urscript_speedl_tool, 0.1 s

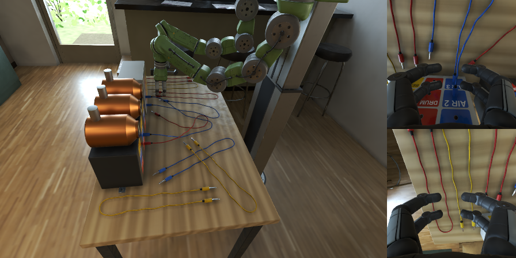R -146 574 1218, 1 100 0, 5 0 -100, 33, tips 18 -24 131, 18 25 130, -18 24 131, -18 -25 131. L -146 570 935, -6 100 0, 16 1 -99, 33, tips 18 25 131, 18 -25 130, -18 -25 131, -18 25 130. Base. Camera 672, 4 66 75, 100 -6 0

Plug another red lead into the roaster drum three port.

speedl(in_tool([-0.003, 0.000, 0.002, 0.00, 0.00, 0.00]), a=5) # right
rq_move(188) # right
set_thumb([0.000, 0.000, 0.000]) # right
set_index([0.000, 0.000, 0.000]) # right
set_middle([0.000, 0.000, 0.000]) # right
set_ring([0.000, 0.000, 0.000]) # right
speedl(in_tool([0.022, -0.194, 0.009, -0.03, 0.07, 0.00]), a=5) # left
rq_move(189) # left
set_thumb([0.000, 0.000, 0.000]) # left
set_index([0.000, 0.000, 0.000]) # left
set_middle([0.000, 0.000, 0.000]) # left
set_ring([0.000, 0.000, 0.000]) # left
set_base([0.000, 0.000, 0.00])
